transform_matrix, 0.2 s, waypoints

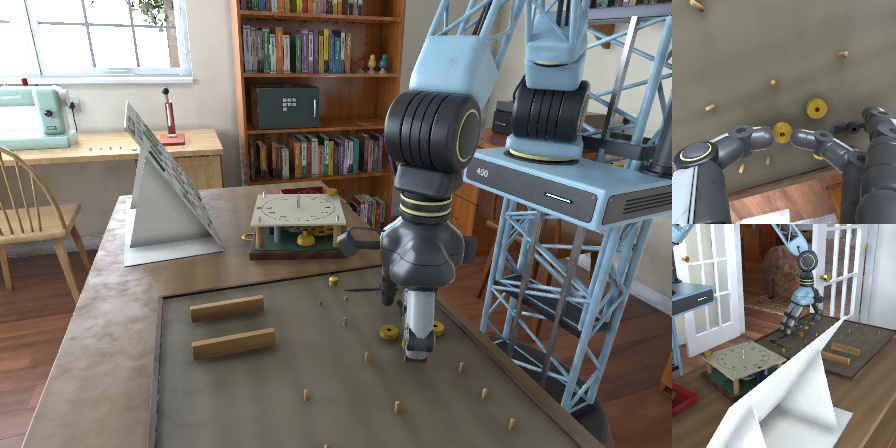R 604 287 37, 0 0 -100, -53 -85 0, 18, tips 0 -23 158, 30 103 172, 0 18 161, -30 95 176. Base. Camera 912 663 396, -42 -83 -38, -89 45 2
matrix: 0.850 -0.527 0.000 0.604 -0.527 -0.850 0.003 0.287 -0.002 -0.002 -1.000 0.037; gripper: 0.018; thumb: 0.000 -0.023 0.158; index: 0.030 0.103 0.172; middle: 0.000 0.018 0.161; ring: -0.030 0.095 0.176
base: 0.000 0.000 0.000

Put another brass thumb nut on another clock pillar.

matrix: 0.850 -0.527 0.000 0.604 -0.527 -0.850 0.003 0.285 -0.002 -0.002 -1.000 0.047; gripper: 0.003; thumb: 0.000 -0.017 0.155; index: 0.030 0.097 0.175; middle: 0.000 0.008 0.156
